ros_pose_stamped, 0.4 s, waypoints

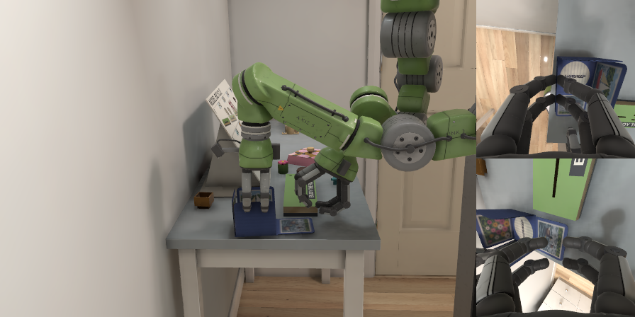R 416 -68 42, 49 -12 -86, -84 21 -50, 20, tips 19 -18 131, 18 18 131, -18 18 131, -18 -18 131. L 551 -58 76, 3 -4 -100, -36 -93 3, 0, tips 18 7 146, 18 -5 146, -18 -6 146, -18 7 146. Base. Camera 880 860 457, -29 -92 -27, -95 32 -5
right_pose: {position: {x: 0.4158, y: -0.0685, z: 0.0422}, orientation: {x: -0.592, y: 0.763, z: -0.206, w: 0.160}}
right_gripper: {position: 0.0200}
right_thumb: {thumb_x: 0.0187, thumb_y: -0.0182, thumb_z: 0.1310}
right_index: {index_x: 0.0184, index_y: 0.0178, index_z: 0.1308}
right_middle: {middle_x: -0.0184, middle_y: 0.0180, middle_z: 0.1308}
right_ring: {ring_x: -0.0184, ring_y: -0.0181, ring_z: 0.1309}
left_pose: {position: {x: 0.5512, y: -0.0584, z: 0.0756}, orientation: {x: 0.983, y: -0.183, z: 0.018, w: 0.018}}
left_gripper: {position: 0.0000}
left_thumb: {thumb_x: 0.0184, thumb_y: 0.0072, thumb_z: 0.1458}
left_index: {index_x: 0.0184, index_y: -0.0054, index_z: 0.1461}
left_middle: {middle_x: -0.0184, middle_y: -0.0058, middle_z: 0.1461}
left_ring: {ring_x: -0.0184, ring_y: 0.0068, ring_z: 0.1461}
base: {forward: 0.0000, left: 0.0000, turn_left: 0.000}

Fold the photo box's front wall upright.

right_pose: {position: {x: 0.4158, y: -0.0687, z: 0.0420}, orientation: {x: -0.592, y: 0.763, z: -0.206, w: 0.160}}
right_gripper: {position: 0.0197}
right_thumb: {thumb_x: 0.0193, thumb_y: -0.0183, thumb_z: 0.1310}
right_index: {index_x: 0.0184, index_y: 0.0175, index_z: 0.1300}
right_middle: {middle_x: -0.0184, middle_y: 0.0173, middle_z: 0.1312}
right_ring: {ring_x: -0.0184, ring_y: -0.0180, ring_z: 0.1305}
left_pose: {position: {x: 0.5621, y: -0.0697, z: 0.0794}, orientation: {x: 0.981, y: -0.194, z: -0.025, w: 0.010}}
left_thumb: {thumb_x: 0.0184, thumb_y: -0.0005, thumb_z: 0.1421}
left_index: {index_x: 0.0184, index_y: 0.0069, index_z: 0.1397}
left_middle: {middle_x: -0.0184, middle_y: 0.0060, middle_z: 0.1403}
left_ring: {ring_x: -0.0184, ring_y: -0.0055, ring_z: 0.1403}
base: {forward: 0.0002, left: -0.0001, turn_left: 0.000}
